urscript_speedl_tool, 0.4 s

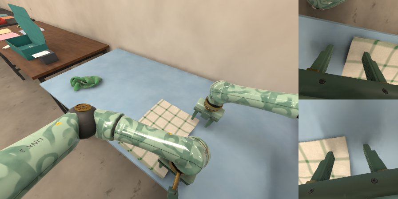R 253 514 363, -9 99 7, 80 11 -58, 60. L 75 514 138, -12 99 8, -80 -15 59, 60. Base. Head 0 45. Camera 544, 0 71 71, 100 0 0

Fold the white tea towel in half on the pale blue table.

speedl(in_tool([0.005, -0.003, -0.123, -0.17, 0.03, 0.11]), a=5) # right
rq_move(124) # right
speedl(in_tool([0.000, 0.017, -0.118, 0.20, -0.01, 0.11]), a=5) # left
rq_move(124) # left
set_base([0.000, 0.000, 0.000])
set_head([0.00, 0.00])
